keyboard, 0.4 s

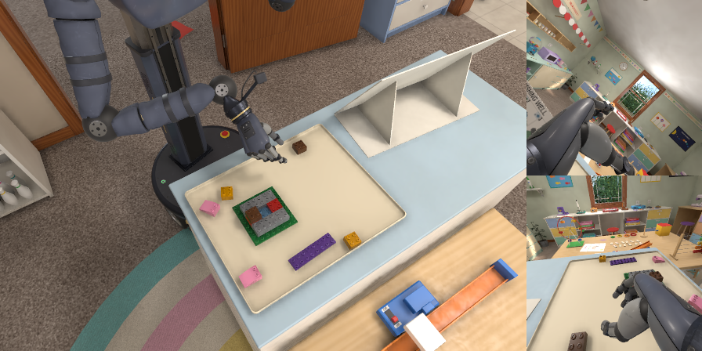R 26 775 587, 62 78 8, 13 0 -99, 29, tips 15 16 125, 15 77 125, 6 43 74, -10 40 66, -22 39 60. L 182 379 791, -23 1 -97, -96 18 23, 96, tips 15 12 123, 21 -106 124, 4 -106 125, -13 -107 122, -28 -104 102. Camera 1662, -2 84 55, 100 3 0

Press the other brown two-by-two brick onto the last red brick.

R> d18 f7 w34 q15 x1
